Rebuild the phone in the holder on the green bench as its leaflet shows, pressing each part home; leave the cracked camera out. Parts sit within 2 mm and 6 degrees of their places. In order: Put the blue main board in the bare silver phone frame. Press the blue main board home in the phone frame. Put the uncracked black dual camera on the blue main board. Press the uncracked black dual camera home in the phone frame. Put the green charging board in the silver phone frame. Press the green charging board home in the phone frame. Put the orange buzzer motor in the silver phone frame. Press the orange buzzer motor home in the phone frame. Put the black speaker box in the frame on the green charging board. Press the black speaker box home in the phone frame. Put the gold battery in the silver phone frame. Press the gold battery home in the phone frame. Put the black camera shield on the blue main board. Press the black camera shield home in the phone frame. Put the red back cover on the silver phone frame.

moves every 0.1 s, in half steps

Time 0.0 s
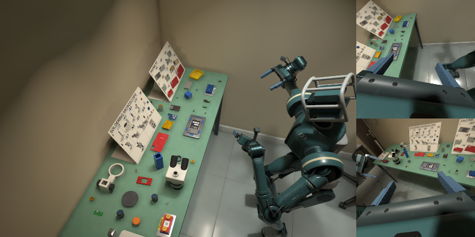C548 R621763556415548476476505597110e678803605 L580791478496556583587543475110e601814383

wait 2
R498500501
R496500501496500499500
R491498502494500498500
R489498503494498498500e492504500
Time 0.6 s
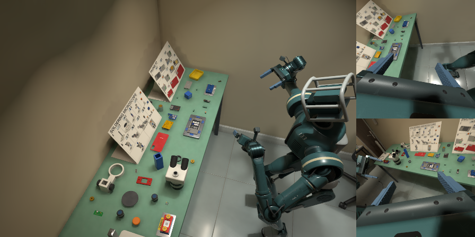C548 R620763556416547475476507597110e678803605 L580791478496556583587543475110e601814383

R486498504492498498500e485508500
R482500505489500497500e486508498
R478500504489500497500e488508498
R474500505487498496500e486508498
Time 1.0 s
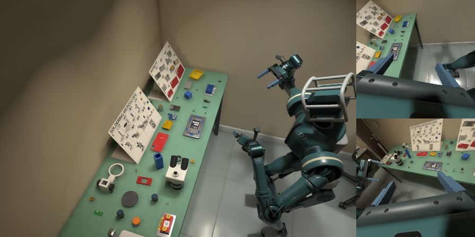C548 R616762557417547471475516596110e675804605 L580791478496556583587543475110e601814383

R469500505485498495500e486508498
R465502506485498495500e480510496
R461504503485498495500e476508495
R457506504483500493500e476508497
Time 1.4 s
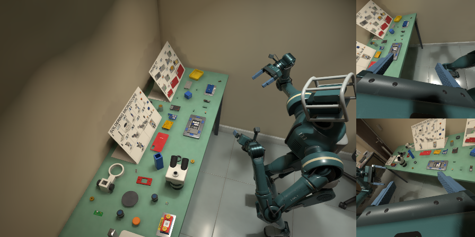C548 R608763558419547464475528593110e671806604 L580791478496556583587543475110e601814383

R453510503484500491500e474508496
R448512501484498491500e470508495
R444514498484498491500e469508493
R441520495484500489500e469508493
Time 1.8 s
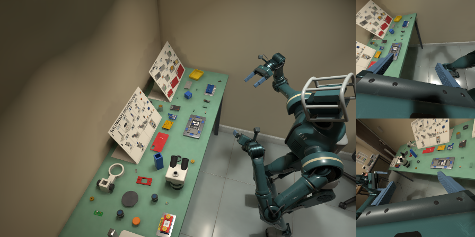C548 R598765559423548458476539589110e665808603 L580791478496556583587543475110e601814383

R438524492485500487500e466506494
R436528489487500488500e463504491
R434532484489500486500e463504491
R433536480492500485500e463500491
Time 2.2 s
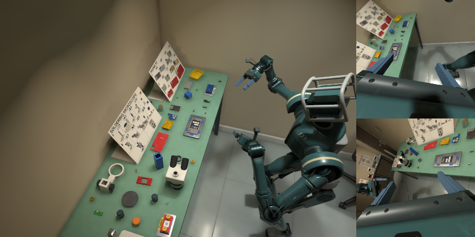C548 R584771557428551453481551584110e657808601 L580791478496556583587543475110e601814383

R432540477494502486500e461498490
R433546474496502486500e460498488
R433550472498502485500e462496489
R436552470501502484500e465490492
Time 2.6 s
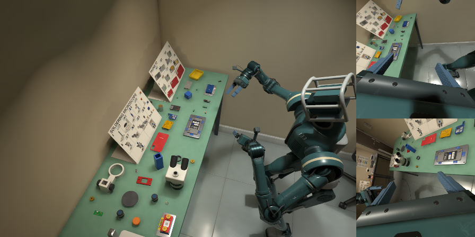C548 R567783551434558452490556582110e648808599 L580791478496556583587543475110e601814383

R440556470505502485500e462490489
R445560469506502485500e466488490
R446560471508504488500e467484490
R449562474512504489500e466484488
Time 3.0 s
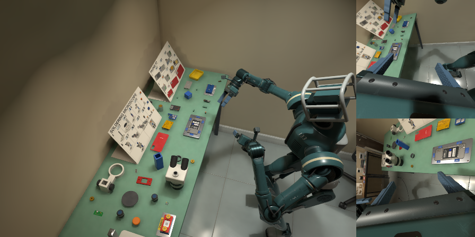C548 R556794546440566455497554584110e640805597 L580791478496556583587543475110e601814383

R454562478514504488500e466482488
R458562481516504490500e470480489
R462562487517504491500e472480490
R466560494519504493500e474478490
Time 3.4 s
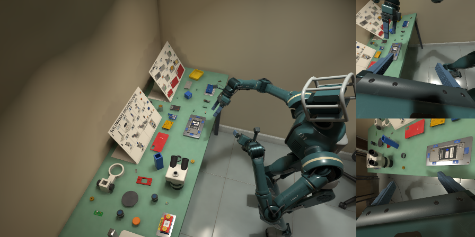C548 R545810541446577466505543590110e633800594 L580791478496556583587543475110e601814383

R469556499519504493500e478478491
R472552502521504494500e476478489
R475548507520504496500e478478489
R478544512520504497500e483476493
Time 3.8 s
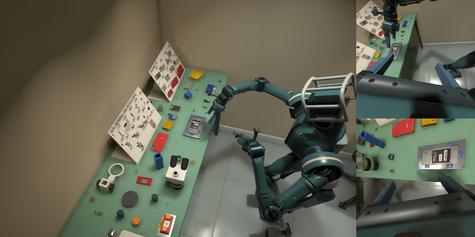C548 R539821542449583478509530595110e627795591 L580791478496556583587543475110e601814383

R480540519520504497500e485478494
R482534520520504497500e484480491
R485530521519504499500e486484492
R487524521517502499500e491482495
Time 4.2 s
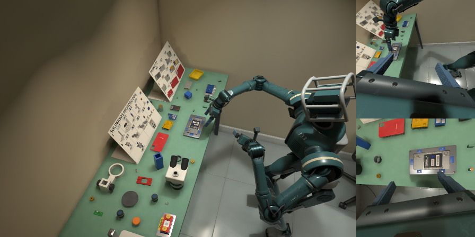C548 R535829546450586493512515598110e624791590 L580791478496556583587543475110e601814383

R489522522515502500500e491484495
R490516520513502500500e493486496
R491512516511502499500e495488496
R492510514508502500500e495490496
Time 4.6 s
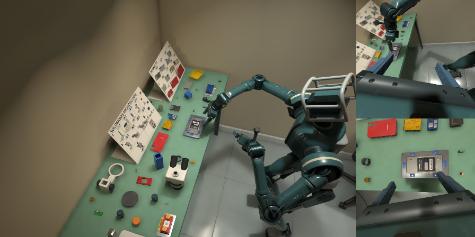C548 R532834551451587504514504599110e622788589 L580791478496556583587543475110e601814383

R495508511506502500500e495494496
R498504508504500499500e500496500
R499502504502500501500
hold
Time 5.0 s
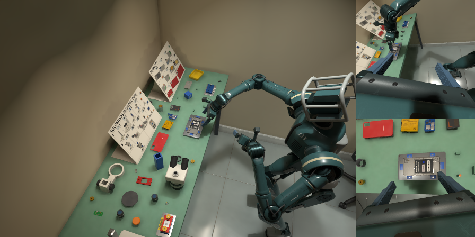C548 R532835553451587507515500599110e622787588 L580791478496556583587543475110e601814383

hold
hold
B502501499
B510502495
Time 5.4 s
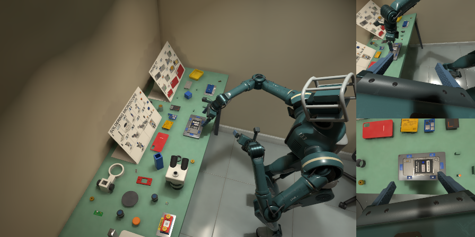C548 R531835553450587507515500599110e622787588 L580791478497556583587543475110e601814383

B522505489
B535508483
B545510479
B552511475
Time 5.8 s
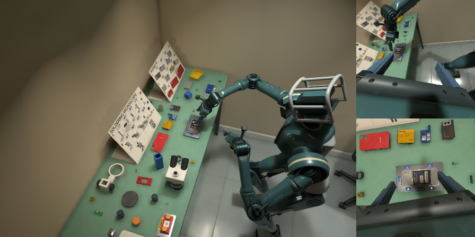C548 R519835560451587510520500598110e613787589 L564791482501556583585543470110e582814386

B557512472
B561513470
B561513471
R500500500 B558512472
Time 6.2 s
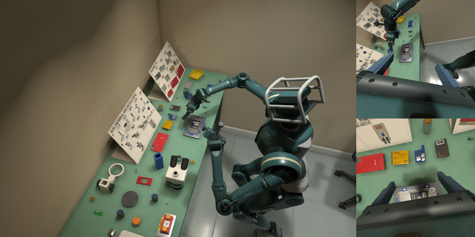C548 R500835571452587514529500596110e597787592 L537792490509556583582543462110e548814392

B553511474
B545510478
B536508482
B525506487
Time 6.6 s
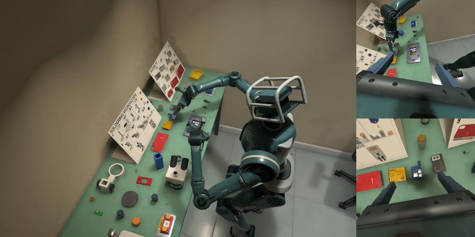C548 R489835580453587517535500594110e584787596 L521792497514556582580543457110e521814399

B513503493
hold
hold
hold
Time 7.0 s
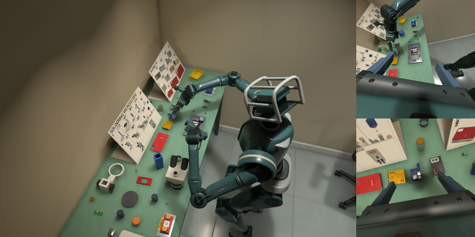C548 R487835582453587518536500593110e582787596 L518791498515556582579543457110e517814401

hold
hold
hold
R486514504501500502500 L502486492501500502500
R471532506503500505460 L505468483
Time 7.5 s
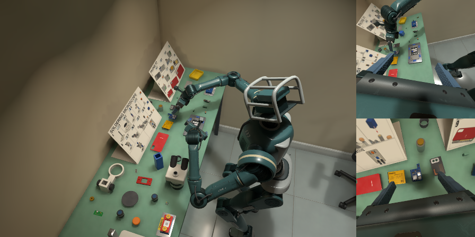C548 R486836582453586518536500593110e582787596 L518790497514555582579544457110e517814401

R464550508503500505460 L508454473503500505500
R464558508503500505460 L510444467506498508500
R477552506501500504465 L512442468506498508500
R489538503 L514446473505500506500
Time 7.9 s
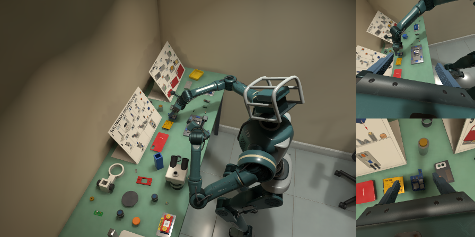C548 R479846584450585519536500593085e578793592 L520780492511553584577548459110e515808398

R496522501 L513456479
R498508499 L508468486501500502500
L504484493
L501494498
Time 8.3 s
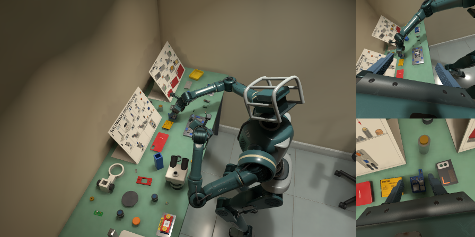C548 R478850584449584519536500593064e577794592 L522771487510552585576551460110e514803397

hold
hold
R502512501
R502526501500502500500
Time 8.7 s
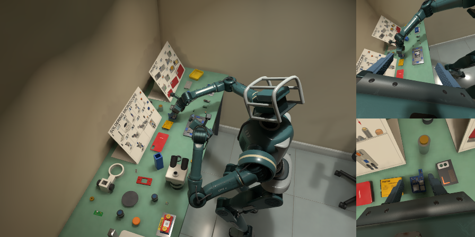C548 R478851584449584519536500593064e577795592 L522771487510552585576551460110e514803397

R502530499
R502526499500502500500
R502522501
R500516500
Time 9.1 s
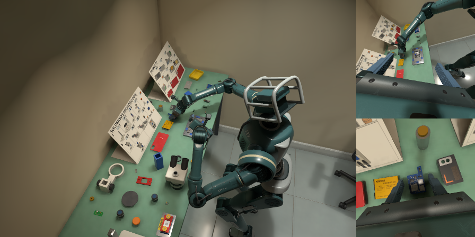C548 R479857584450584520537500593064e577797591 L522771488510552585576551460110e514803397

hold
R501504498
hold
R500500500
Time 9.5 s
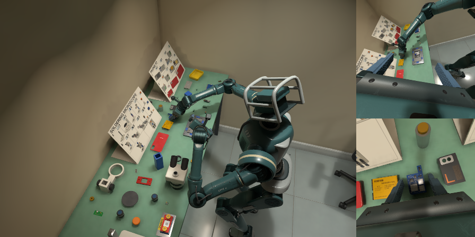C548 R479858584450584520537500593064e577798591 L522771488510552585576551460110e514803397

hold
hold
R500498500499500502473
hold
hold
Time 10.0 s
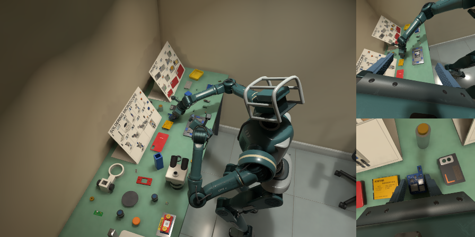C548 R479858584449584520537500593050e577798591 L522771488510552585576551460110e514803397

hold
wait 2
R500498500
R500484500
R500470500
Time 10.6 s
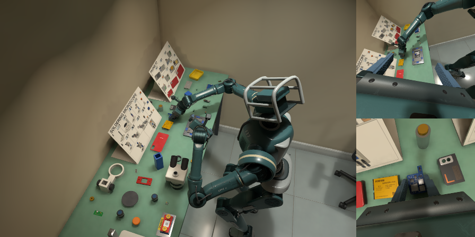C548 R479857584449584520537500593043e577797591 L522771488510552585576551460110e514803397

R500466500
R499470502
R499482502
R500494500
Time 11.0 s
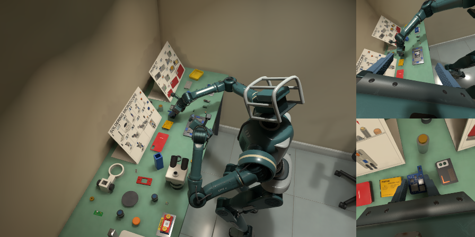C548 R479851584449584520537501593043e578795592 L522771488510552585576551460110e514803397

hold
hold
R513492485
R529484471500498500500
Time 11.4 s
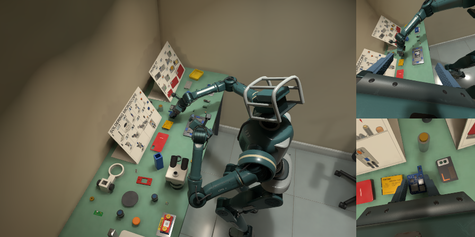C548 R480850583449584520537501593043e578795593 L522771488510552585576551460110e514803397

R547480455502496501500e524488518
R561484443e528488519
R571488436501496498500e528492517
R575492431e525498514
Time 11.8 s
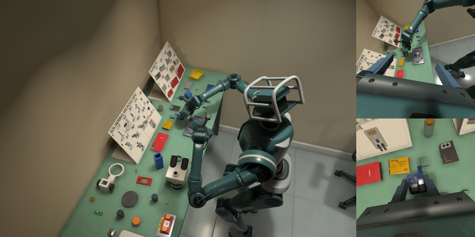C548 R492846570448583519534500594043e585792597 L522771488510552585576551460110e514803397

R578500427498496499500e522500511
R576506427
R569514435501498498500
R561524443501498498500
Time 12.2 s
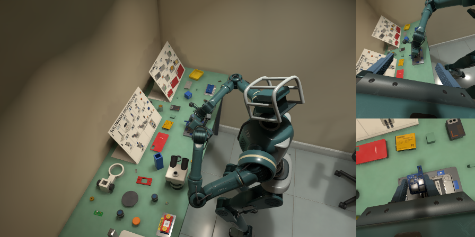C548 R510848553448584517532500595043e588794598 L522771487510552585576551460110e514803397

R544528457
R527524473500498500500
R512516487
hold
